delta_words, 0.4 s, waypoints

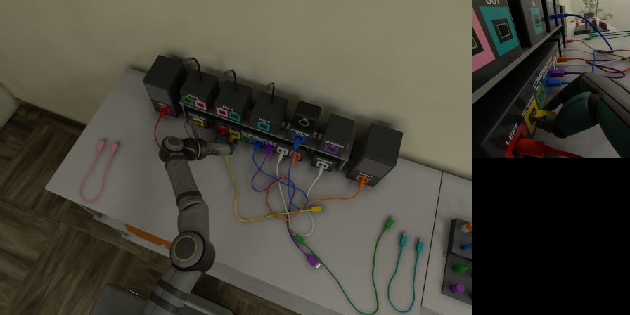R -25 965 516, 40 58 70, 87 -1 -49, 2, tips 14 28 104, 13 48 106, 6 38 53. Base. Camera 1000, -1 91 42, 100 1 0

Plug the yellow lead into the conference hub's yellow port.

R right 2 down 1 away 2 open 2t500498500i500501500m500500500 B500500500
